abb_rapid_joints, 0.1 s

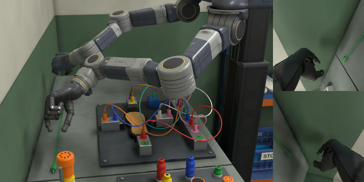R joints 9 78 -98 64 21 -94 47, 643 -170 137, 6 -77 -64, 99 -1 10, 11, tips 15 29 125, 15 65 126, 7 44 74, -10 40 66, -22 39 59. L joints 39 73 -94 81 10 -83 36, 628 329 137, 8 76 -65, -99 2 -10, 11, tips 14 -28 125, 15 -66 125, 6 -43 74, -10 -40 66, -22 -39 60. Torso joints 590. Base. Camera 525 1190 593, -14 -92 -38, -99 15 0
T_ROB_R: MoveAbsJ [9.1,78.2,-98.1,64.1,20.7,-93.5,46.9], vmax, fine, tool0;
T_ROB_R: g_MoveTo 10.9;
T_ROB_R: Set_thumb [15.0,28.7,124.7];
T_ROB_R: Set_index [15.2,65.4,125.7];
T_ROB_R: Set_middle [6.7,43.8,73.7];
T_ROB_R: Set_ring [-10.2,40.1,66.0];
T_ROB_R: Set_little [-21.7,38.9,59.1];
T_ROB_L: MoveAbsJ [38.7,72.8,-94.4,80.9,10.0,-82.9,36.0], vmax, fine, tool0;
T_ROB_L: g_MoveTo 11.5;
T_ROB_L: Set_thumb [14.4,-28.0,124.7];
T_ROB_L: Set_index [15.2,-65.7,125.5];
T_ROB_L: Set_middle [6.5,-43.2,73.9];
T_ROB_L: Set_ring [-10.0,-40.1,65.8];
T_ROB_L: Set_little [-21.5,-38.8,59.6];
Set_torso [590.2];
Set_base [0.0,0.0,0.0];

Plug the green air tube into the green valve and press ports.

T_ROB_R: MoveAbsJ [7.9,73.7,-100.3,60.3,18.2,-90.3,50.3], vmax, fine, tool0;
T_ROB_R: g_MoveTo 10.7;
T_ROB_R: Set_thumb [15.1,28.7,124.8];
T_ROB_R: Set_index [15.4,65.0,125.6];
T_ROB_R: Set_middle [6.6,43.8,73.4];
T_ROB_R: Set_ring [-10.2,40.0,66.0];
T_ROB_R: Set_little [-21.4,38.9,59.1];
T_ROB_L: MoveAbsJ [35.1,69.6,-97.4,71.7,7.2,-77.1,39.8], vmax, fine, tool0;
T_ROB_L: g_MoveTo 11.2;
T_ROB_L: Set_thumb [14.5,-28.1,124.7];
T_ROB_L: Set_index [15.6,-66.3,125.3];
T_ROB_L: Set_middle [6.4,-43.4,74.0];
T_ROB_L: Set_ring [-10.0,-40.0,65.8];
T_ROB_L: Set_little [-21.3,-38.8,59.7];
Set_torso [589.3];
